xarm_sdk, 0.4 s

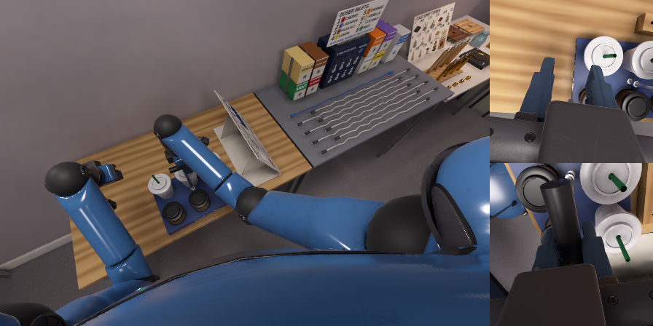R 511 96 263, -1 0 -100, 99 16 -1, 24. L 485 322 340, 47 9 -88, 18 -98 0, 36. Base. Head -14 60. Camera 95 -16 950, 48 -12 -87, -25 -97 0
right.set_servo_cartesian([511.1, 96.4, 263.4, -179.4, 0.1, 99.5])
right.set_gripper_position(221)
left.set_servo_cartesian([485.0, 321.6, 340.2, -179.9, -28.6, 10.1])
left.set_gripper_position(325)
base.move(0.0, 0.0, 0.0)
head.move(-14.2, 60.2)

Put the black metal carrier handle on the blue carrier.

right.set_servo_cartesian([515.6, 93.0, 248.0, -178.9, -0.1, 100.0])
right.set_gripper_position(107)
left.set_servo_cartesian([485.2, 321.8, 340.3, -179.9, -28.6, 10.1])
base.move(0.1, 0.0, 0.0)
